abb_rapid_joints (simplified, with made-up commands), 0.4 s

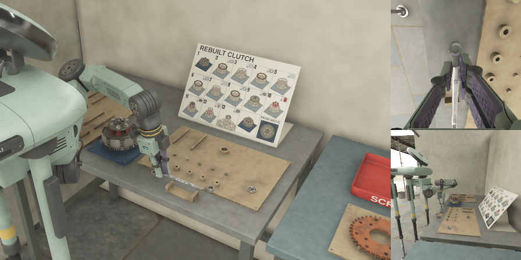R joints -45 104 62 143 68 92 160, 477 -155 53, 14 -9 -99, 98 14 13, 10. Torso joints 585. Base. Camera -301 -855 856, 68 50 -53, 61 -79 3
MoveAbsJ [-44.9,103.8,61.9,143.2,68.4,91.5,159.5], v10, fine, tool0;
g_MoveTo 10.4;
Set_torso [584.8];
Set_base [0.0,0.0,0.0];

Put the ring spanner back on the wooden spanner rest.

MoveAbsJ [-44.9,102.4,65.8,145.3,72.4,89.6,158.7], v60, fine, tool0;
g_MoveTo 0.0;
Set_base [-0.1,0.0,0.0];
